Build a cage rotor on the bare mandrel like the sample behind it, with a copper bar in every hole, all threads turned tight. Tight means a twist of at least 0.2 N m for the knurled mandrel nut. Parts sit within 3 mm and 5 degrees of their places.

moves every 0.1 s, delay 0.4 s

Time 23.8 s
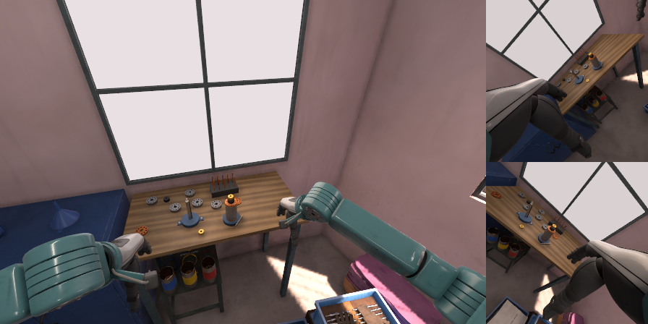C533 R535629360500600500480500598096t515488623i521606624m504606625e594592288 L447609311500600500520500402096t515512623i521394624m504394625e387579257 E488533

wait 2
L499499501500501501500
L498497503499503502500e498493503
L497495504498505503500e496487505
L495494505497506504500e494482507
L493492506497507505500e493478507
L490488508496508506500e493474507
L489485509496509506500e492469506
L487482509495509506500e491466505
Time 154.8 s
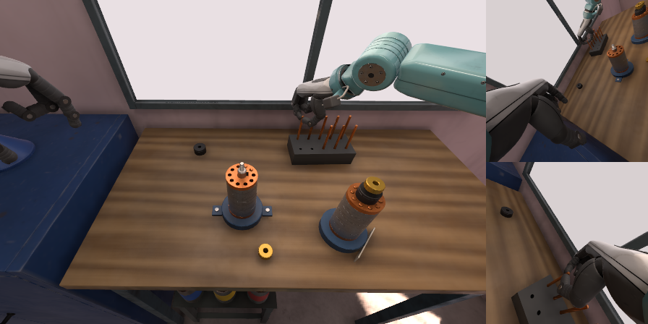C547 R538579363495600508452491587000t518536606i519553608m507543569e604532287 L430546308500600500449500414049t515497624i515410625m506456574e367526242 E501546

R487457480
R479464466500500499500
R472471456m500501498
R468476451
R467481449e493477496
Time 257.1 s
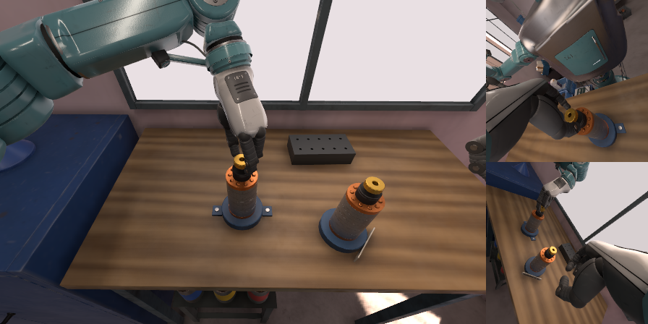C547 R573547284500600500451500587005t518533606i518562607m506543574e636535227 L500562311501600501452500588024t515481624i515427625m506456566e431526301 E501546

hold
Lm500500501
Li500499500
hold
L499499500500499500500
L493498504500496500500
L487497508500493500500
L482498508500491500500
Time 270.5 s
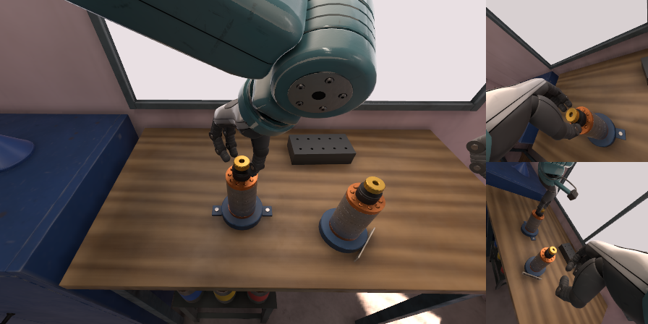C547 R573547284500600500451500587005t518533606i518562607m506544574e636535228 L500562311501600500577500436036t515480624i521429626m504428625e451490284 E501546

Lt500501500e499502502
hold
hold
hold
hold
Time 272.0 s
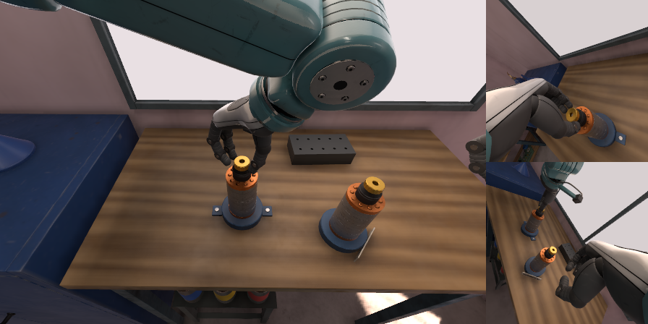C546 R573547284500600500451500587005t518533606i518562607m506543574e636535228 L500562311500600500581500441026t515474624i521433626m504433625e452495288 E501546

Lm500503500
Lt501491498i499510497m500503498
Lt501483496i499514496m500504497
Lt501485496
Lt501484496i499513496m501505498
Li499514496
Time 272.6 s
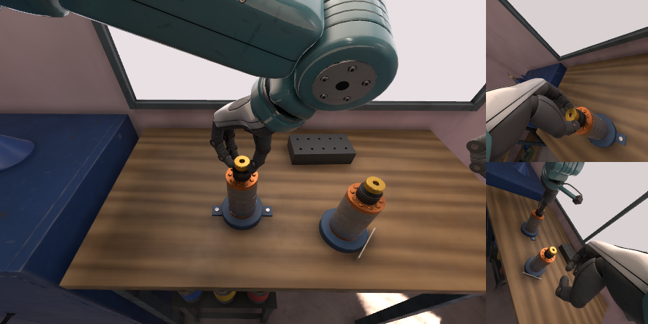C547 R573547284500600500451500587005t518533606i518562607m506543574e636535227 L500562311500600500581500441019t515472624i521437626m504439625e452495288 E501546

Lt501483495
Lt502481495i500516495m500506498
Lt502479493i499517494m500507497
L500500499500502500500t502478493i499518494
L500500500500509500500
L500500500500516500500i499518493
L500500499500522500500
L500499500500525500500
L500499500500526500500
L500500500500526500500
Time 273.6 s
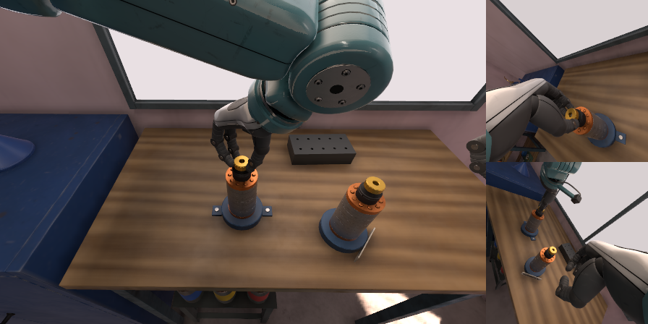C547 R573547284500600500451500587005t518533606i518562607m506543574e636535228 L500562311499600500570501429018t515471624i521437626m504439625e450495288 E501546

L500500500500525500500
L499499500500525500500e476501500
L499499500500526500500
L500500500500526500500
L500500500499526500500
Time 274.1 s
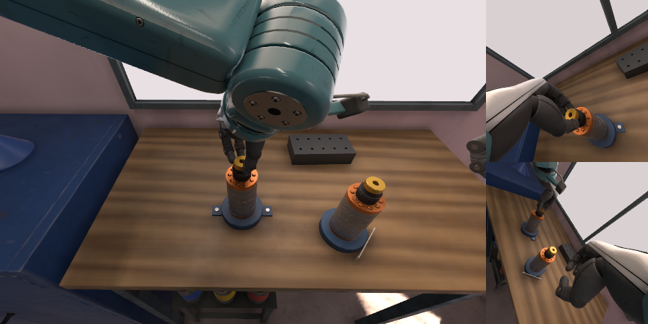C547 R573547284500600500451500587005t518533606i518562607m506543574e636535228 L500562311499600501534501406018t516471624i521437626m504439625e438495289 E501546

L499499500499525500500
L499499500500525500500e474509499
L500500500500526500500
L500500500500526500500
L500499500500526500500t499477492m500505498
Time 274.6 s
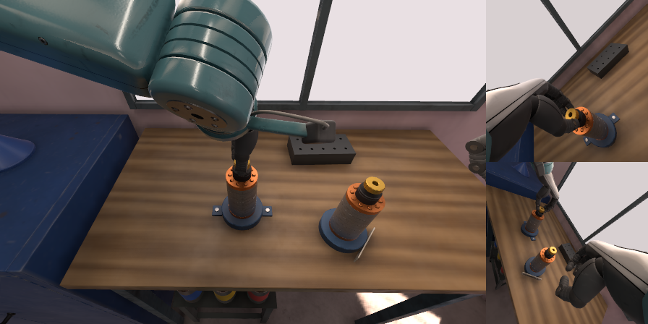C547 R573547284500600500451500587005t518533606i518562607m506543574e636535227 L500562311499600500487500401018t517471624i521437626m504440625e425499290 E501546

L500499500500526500500e479512498
L500499501500525500500
L500499501500519500500
L500499501500512500500
L500500501500509500500t496478492
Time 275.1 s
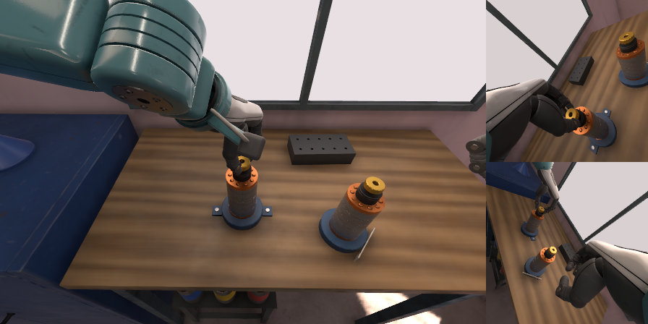C547 R573547284500600500451500587005t518533606i518562607m506543574e636535227 L500562311499600501443500418018t518471624i521437626m504440625e413505289 E501546

L500500500500509500500
L500499500500509500500
L500499501500509500500
L500499501500509500500t494477492m501503499
L500500500499509500500e497501499
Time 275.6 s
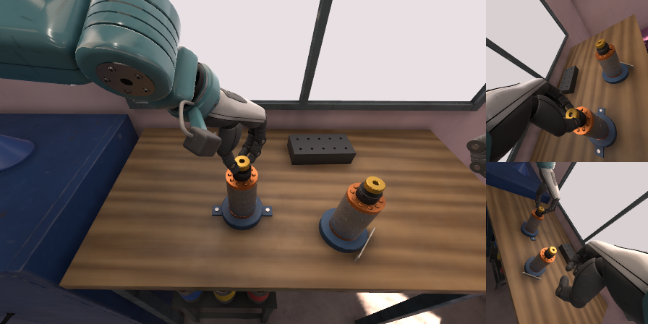C546 R573547284500600500451500587005t518533606i518562607m506544574e636535228 L500562312500600501425500434018t519471624i521437626m503441625e409509289 E501546

L501500499499509500500
L501499499500509500500
L501500499500509500500t500478492i499519493
L501500499500509500500
L501500499500509500500
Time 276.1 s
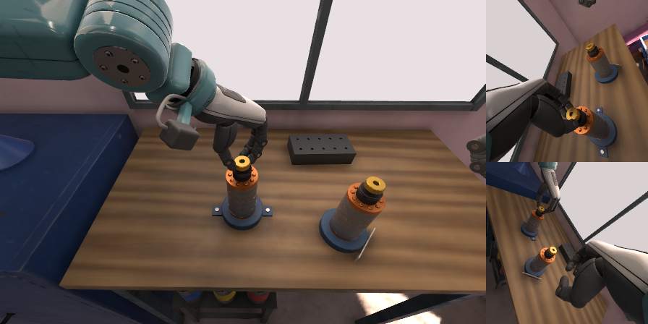C547 R573547284500600500451500587005t518533606i518562607m506543574e636535228 L500562312500600500415500448017t514471624i521436626m504442625e407511289 E501546

L501500499500510500500
L501500499500510500500
L501499499500509500500
L501500499499509500500m500501500
L501500498499509500500
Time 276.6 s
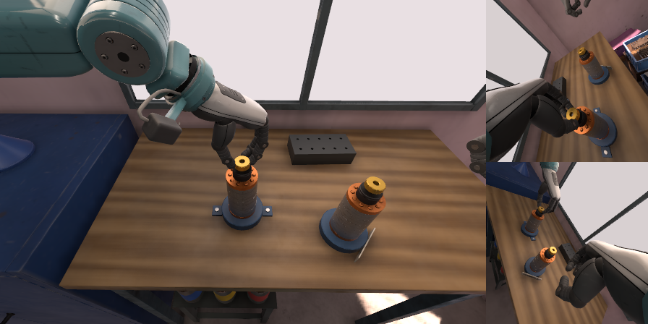C547 R573547284500600500451500587005t518533606i518562607m506543574e637535228 L500562312500600501408500460017t514471624i520436626m504442624e406514290 E501546

L501499497500509500500t505480494i500519493
L501500497500510500500
L501500497499510501500t506480494i500520493
L501500496499509501500i499519493m500503498
L501500496499509500500
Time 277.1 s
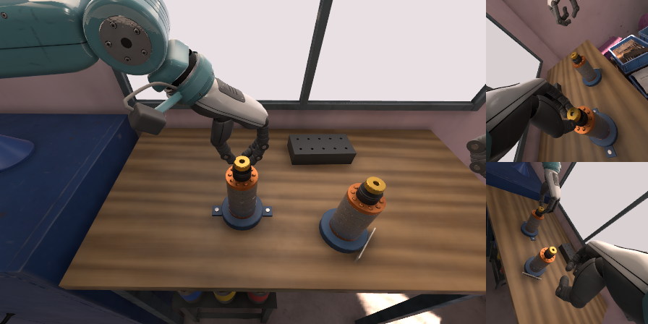C547 R573547284500600500451500587005t518533606i518562607m506543574e637535227 L500562312500600501403501475015t510469623i521436626m504443624e406518291 E501546

L500500496499511500500
L500500496500517501500e507506505
L501500496500523501500e510509507
L501500497499526501500e514512509
L500501497499526501500t506480493i499521492
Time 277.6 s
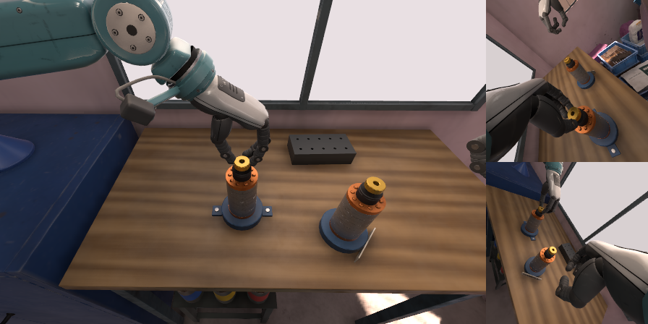C547 R573547284500600500451500587005t518533606i518562607m506543574e636535227 L500562312501600500400501492015t513470624i521436626m504444623e407521292 E501546

L499500496499524501500
L499500496499521501500
L499501495499513501500i500520493m500499500
hold
L498501495500502501500
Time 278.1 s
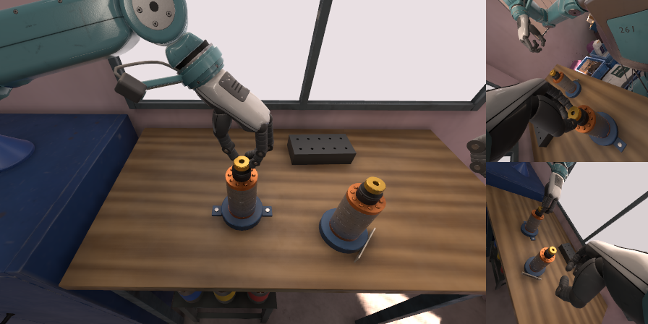C547 R573547284500600500451500587005t518533606i518562607m506543574e636535227 L501562313500600501407500537013t514469624i520436626m504446623e414526297 E501546

Lm500501500
L498501496499502501500
L498501496499505501500
L498501496499510501500
L498501495499513501500e510500503
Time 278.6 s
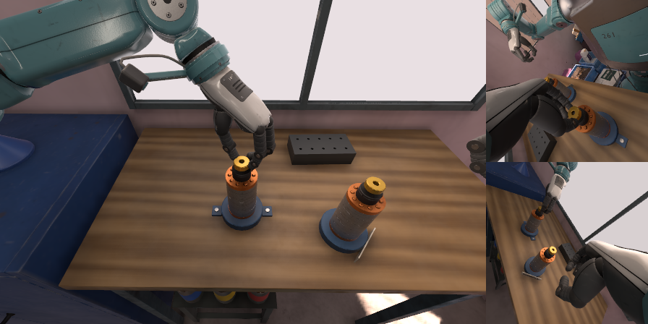C547 R573547284500600500451500587005t518533606i518562607m506543574e636535227 L501562312501600501410500544014t515470624i520436626m504445623e416528298 E501546

L498501495499514501500
L498501496500514501500
L499501497500512501500
Lt501479493i499521492
L498501497500503502500
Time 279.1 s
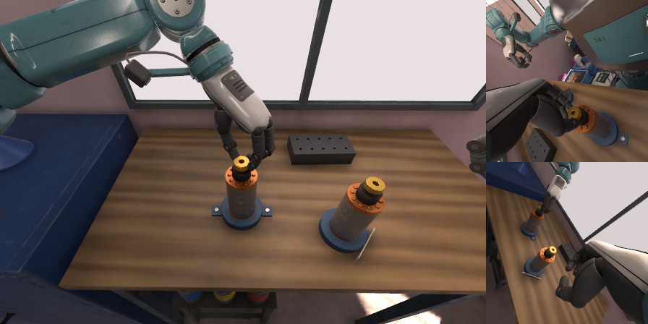C547 R573547284500600500451500587005t518533606i518562607m506544574e636535227 L501562312501600500418501557015t516470624i521435626m504445623e420528299 E501546

hold
hold
L500500500500500500500
hold
L499500499
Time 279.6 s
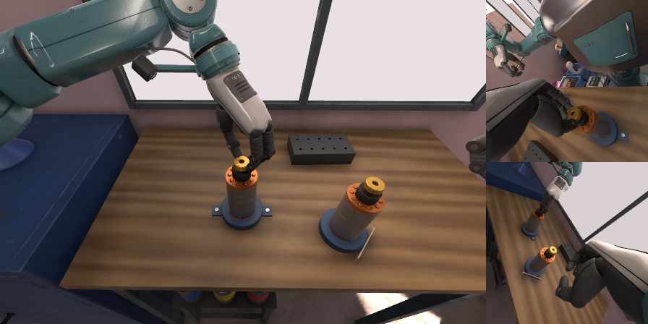C547 R573547284500600500451500587005t518533606i518562607m506544574e636535227 L501562312500600501425500566013t513469623i520436626m504446623e423529300 E501546

hold
L500500500500500500500
hold
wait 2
Lt505482494i500519493
Lt502491498i500509498
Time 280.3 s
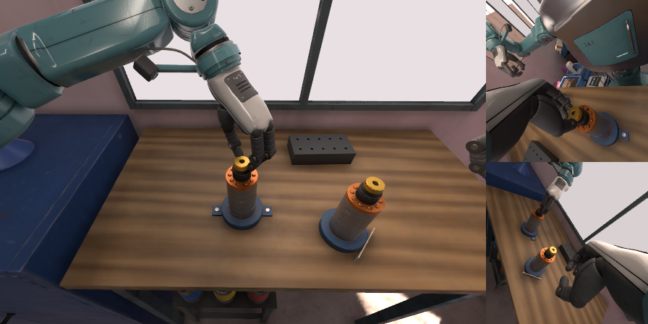C547 R573547284500600500451500587005t518533606i518562607m506543574e636535227 L502562313501600501425500566013t513469623i520437626m504446623e424529300 E501546

Lt500501500i499500500
Li499499500m500499500
Lt500501500i500499500m500498500
Lt500501499i500498499m500497500
Lt500503499i500497499m500496500
Lt501510500i500491499m500486501
Lt502510501i501493500m500485502
Lt502506501
Lm500494501
Lm500497501
hold
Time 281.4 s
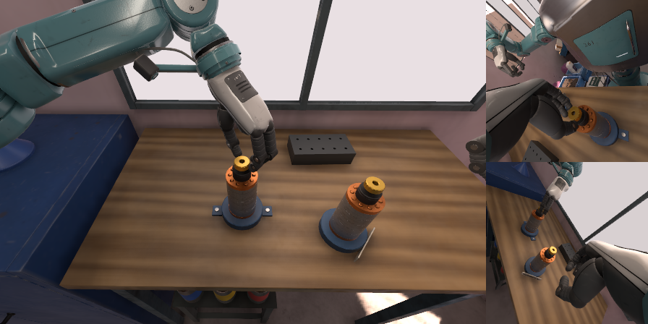C547 R573547284500600500451500587005t518533606i518562607m506543574e636535228 L502562313501600501425500566029t513476623i520429625m504436623e424529300 E501546

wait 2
L498500498500498501500t501498500i500501500m500501500
L497501497499495501500t501493499i500505499m500502499
L497500498499488501500t501499500i500501500m500501500
L498500499500479501500t501494499i500504499m500502499
L499500500500469500500t500502501i500499501m500500501e474489490
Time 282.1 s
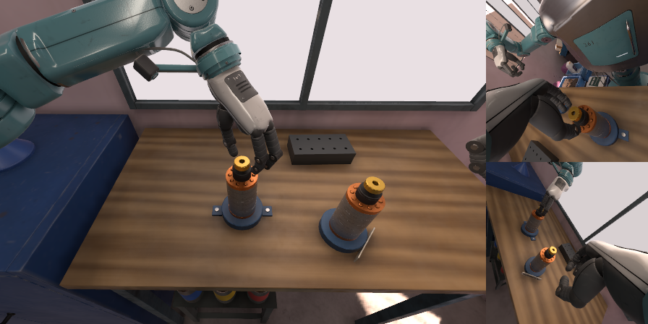C547 R573547284500600500451500587005t518533606i518562607m506543574e636535228 L501562312501600501424500565038t515480624i521427625m504427625e423529300 E501546

L499500499500462500500
L499500499501458500500
L499500499501456500500
L499500499500455499500
L499499499500454499500
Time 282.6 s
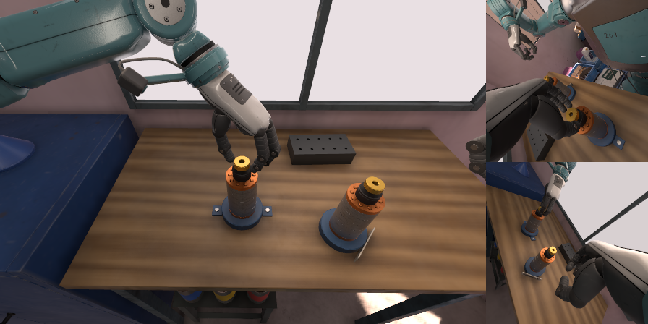C547 R573547284500600500451500587005t518533606i518562607m506543574e637535228 L500562312499600500403499526033t515477624i521429626m504428625e413525296 E501546

L500499499500454500500e505467490
L500500499500454500500
L500500500500454499500
L499500500500454499500e529473498
L499500500500456500500
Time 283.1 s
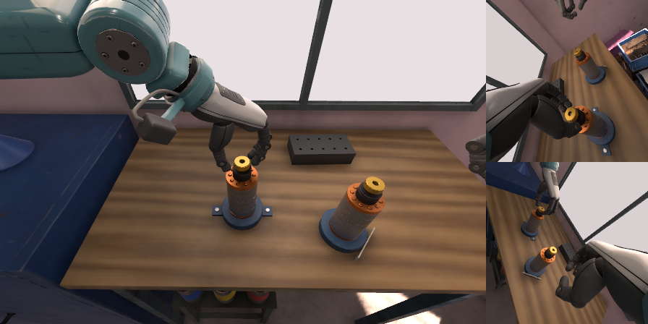C546 R573547284500600500451500587005t518533606i518562607m506543574e637535228 L500562311498600500415499447035t515478624i521429626m504428626e407511289 E501546

L500499499500459500500
L500500499500467500500
L499500500501475500500
L499500500501484500500
L500500500500492500500
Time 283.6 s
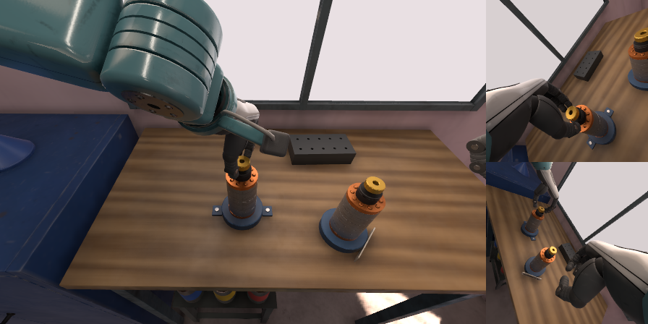C546 R573547284500600500451500587005t518533606i518562607m506544574e636535228 L499562311499600499480499402035t515478624i521429626m504428626e422498288 E501546

hold
hold
L500500500500500500500
hold
hold
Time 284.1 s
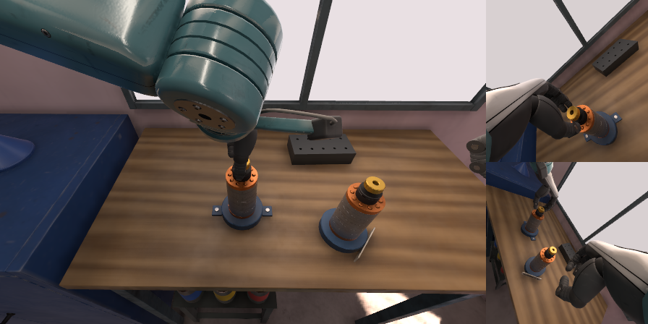C547 R573547284500600500451500587005t518533606i518562607m506543574e636535228 L499562311499600500507500400035t515478624i521429626m504428626e430496288 E501546

L501500500t500494500i500507500m500506500e500496498
L502499500500500499500
Li500507500m500506500
Lt500495500i500502500m500506500
Lt500496500i500502499m500506500
Lt500496500m500506500
Lt500501500m500506500
Lt500495499i500506499m500502499
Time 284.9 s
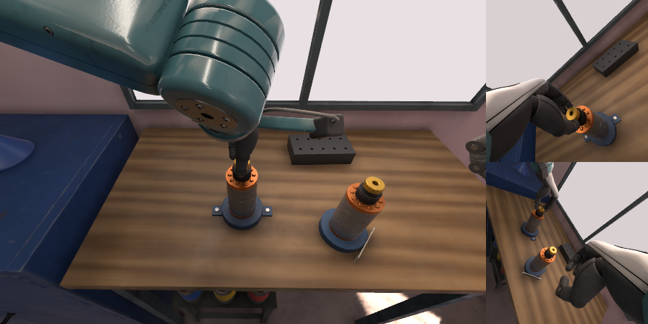C547 R573547284500600500451500587005t518533606i518562607m506544574e637535227 L499562311500600500507500400023t515472625i521433626m504435626e430495288 E501546

Lt501486496i500512497m500504497
Lt502477492i500517495m501506496
L500500500t502476491i499518494m501507496
hold
Lt503477492
Li499518494m500506498
hold
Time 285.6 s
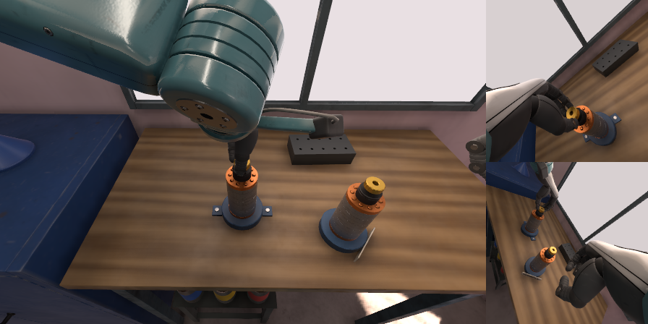C546 R573547284500600500451500587005t518533606i518562607m506543574e637535228 L499562311500600500507500400016t515469624i521434626m504441625e430495288 E501546

hold
L501500500500507500500
L501500500500515500500
L501499501500520500500
L501499501500523500500
L501499500500524500500
L502499500500523499500
L502499500500518499500t496477491i500519494m500502499e484508499
